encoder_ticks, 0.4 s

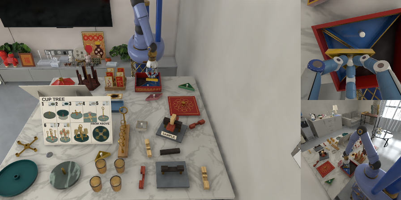R joints 10 33 27 133 138 -21 3, 384 86 109, 2 1 -100, -64 -77 -2, 9, tips 0 -15 146, 10 6 146, -9 5 146. Torso joints 584. Base. Camera 1782 50 1027, -77 1 -64, 1 100 0
2157,2424,2356,3558,3619,1804,2081,9,0,-15,146,10,6,146,-9,5,146,584,0,0,2048

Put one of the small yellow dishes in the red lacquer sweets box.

2172,2407,2289,3566,3694,1831,2245,0,0,-6,142,0,-2,139,1,-1,139,584,0,0,2048
